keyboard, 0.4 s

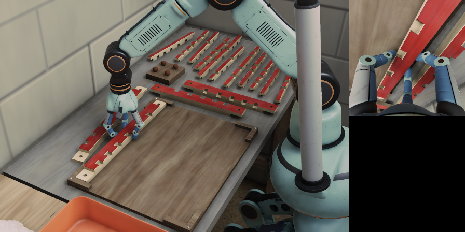R -153 861 1135, 2 100 -3, -88 3 48, 42, tips 0 -34 146, 21 15 145, -21 15 145. Base. Camera 889, 0 58 82, 100 0 0

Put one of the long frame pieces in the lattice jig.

> a1 r1 w1 z2 thumb 0 -16 4 index 9 8 3 middle -9 7 3
